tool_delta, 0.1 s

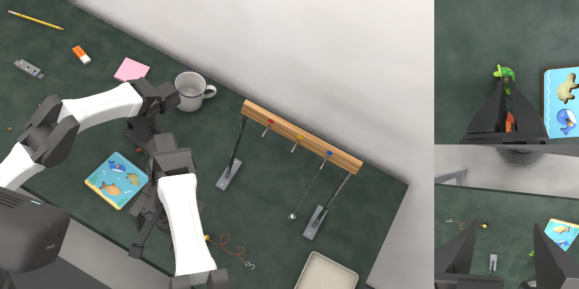R 29 1230 483, 2 100 -1, -87 2 49, 75. L 37 1433 773, 11 99 -9, -63 0 -78, 7. Camera 2251, 11 86 50, 99 -13 0

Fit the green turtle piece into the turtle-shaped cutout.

R500500500 L500506492500500507499
